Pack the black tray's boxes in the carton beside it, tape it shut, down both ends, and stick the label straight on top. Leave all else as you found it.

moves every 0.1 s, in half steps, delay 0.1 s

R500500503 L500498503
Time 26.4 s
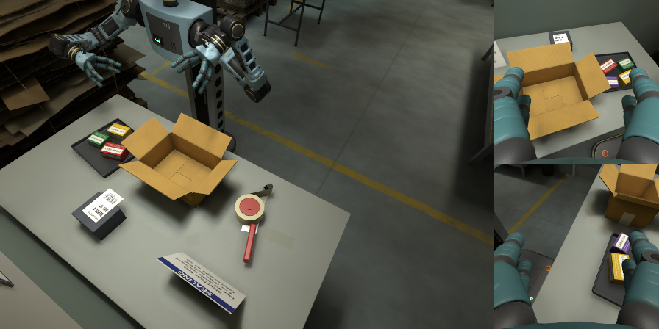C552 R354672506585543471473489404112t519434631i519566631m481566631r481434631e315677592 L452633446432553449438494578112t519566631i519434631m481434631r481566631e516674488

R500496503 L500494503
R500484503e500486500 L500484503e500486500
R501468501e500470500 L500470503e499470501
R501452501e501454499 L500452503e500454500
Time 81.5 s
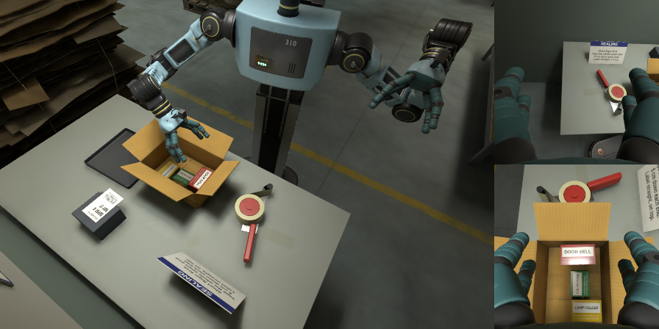C552 R455663396555577467448501415105t519439631i519561631m481561631r481440631e415647488 L590600370448553432418494557112t519566631i519434631m481434631r481566631e637640431

B482446513
B481442514
B481443514
B483448513
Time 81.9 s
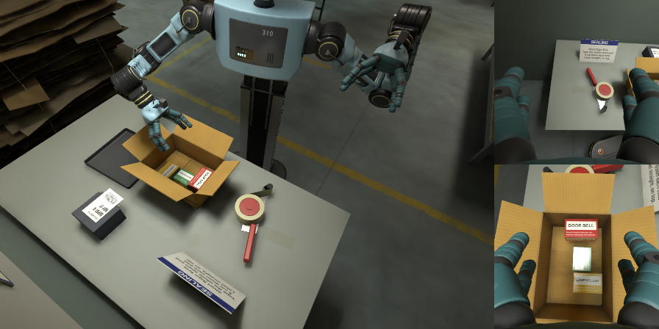C552 R437663409556576469451501413105t519439631i519561631m481561631r481440631e395647498 L573599388452553430416495554112t519566631i519434631m481434631r481566631e619641451

B486457511
B490469508
B494482504
hold
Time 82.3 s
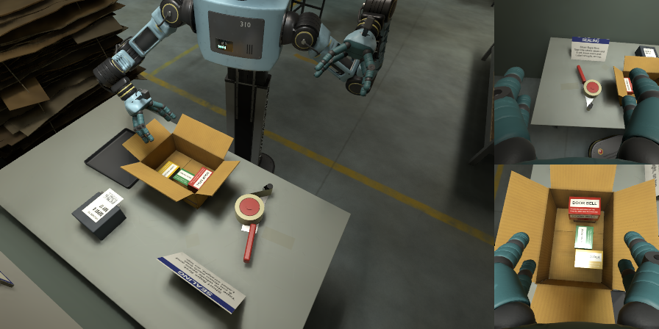C552 R425663417558576470453501411105t519439631i519561631m481561631r481440631e383648503 L561599401454553429415495552112t519566631i519434631m481434631r481566631e608641462

hold
hold
hold
hold
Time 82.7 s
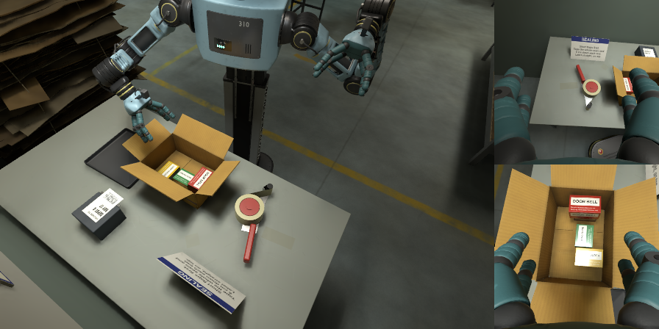C552 R426663416557577471454501411105t519439631i519561631m481561631r481440631e383648504 L563600400453553429415494552112t519566631i519434631m481434631r481566631e608640462

hold
hold
hold
hold
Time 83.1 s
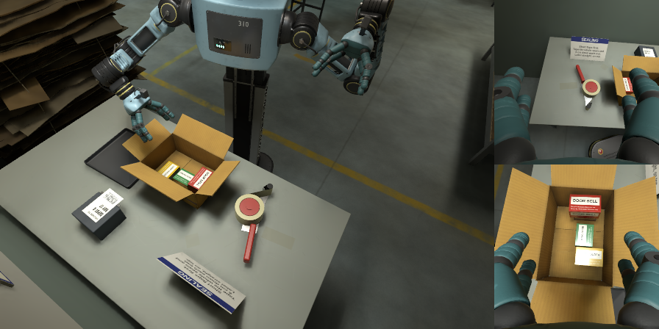C552 R425663417557577471454501411105t519439631i519561631m481561631r481440631e383647504 L562599400454553429415495552112t519566631i519434631m481434631r481566631e608641462

R482502504500508500500
R459508507501516499500
R426518510503530497500
R401526513504542496500
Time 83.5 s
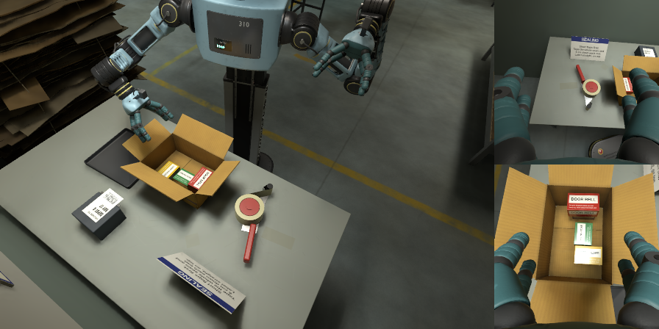C552 R422664417556576468449502414105t519439631i519561631m481561631r481440631e382647508 L562600400453553429415494552112t519566631i519434631m481434631r481566631e608641462

R382532514507554496500
R375534515509562497500
R375534515508566500500
R378534515507568502500
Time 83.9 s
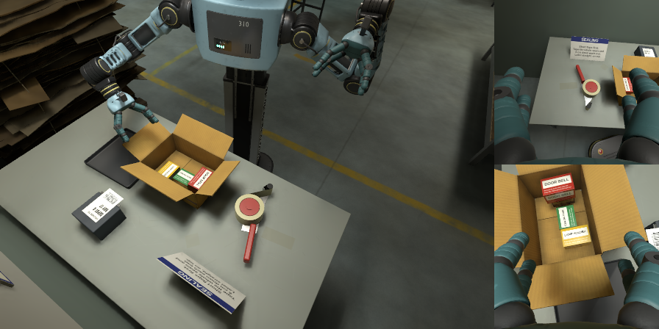C552 R403669419547576455426506433105t519439631i519561631m481561631r481440631e382645518 L562600400453553429415494552112t519566631i519434631m481434631r481566631e608641462

R381534515506570503500
R385536514506570503500
R388538514503570506500
R391544514501570507500
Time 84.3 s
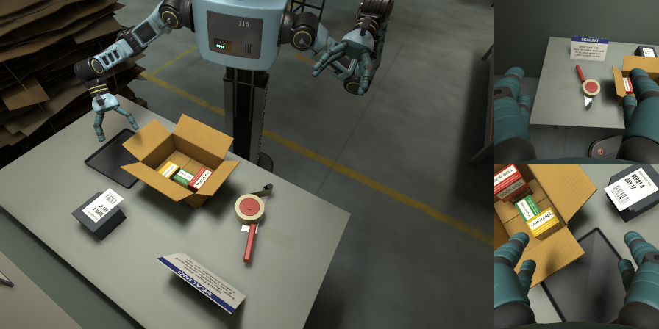C552 R383675421526579444406508467105t519439631i519561631m481561631r481440631e385646525 L562600400453553429415494552112t519566631i519434631m481434631r481566631e608640462

R397554514500570508500
R405566514497570508500
R422588512496568510500
R442606509493568510500
